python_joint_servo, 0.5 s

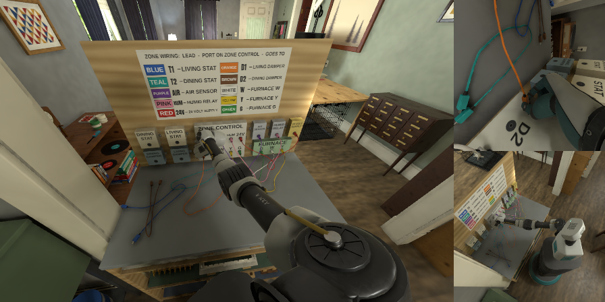R joints 56 15 35 34 -58 -108, 701 -372 948, 53 -39 -75, 32 91 -25, 0, tips 18 37 124, 16 59 126, 7 45 63, -10 43 56, -22 41 51. Torso joints 440. Base. Head -38 39. Camera 58 -55 1554, 61 -47 -63, -61 -79 0
arm.servo_j([0.972, 0.263, 0.616, 0.587, -1.011, -1.883])
arm.gripper.move(0.000)
arm.move_thumb(0.018, 0.037, 0.124)
arm.move_index(0.016, 0.059, 0.126)
arm.move_middle(0.007, 0.045, 0.063)
arm.move_ring(-0.010, 0.043, 0.056)
arm.move_little(-0.022, 0.041, 0.051)
torso.move(0.440)
base.move(0.000, 0.000, 0.000)
head.move(-0.657, 0.682)

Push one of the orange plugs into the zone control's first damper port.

arm.servo_j([1.032, 0.265, 0.503, 0.601, -0.962, -1.934])
arm.move_thumb(0.016, 0.059, 0.115)
arm.move_index(0.020, 0.034, 0.116)
arm.move_middle(0.006, 0.044, 0.063)
arm.move_little(-0.021, 0.041, 0.051)
head.move(-0.658, 0.682)
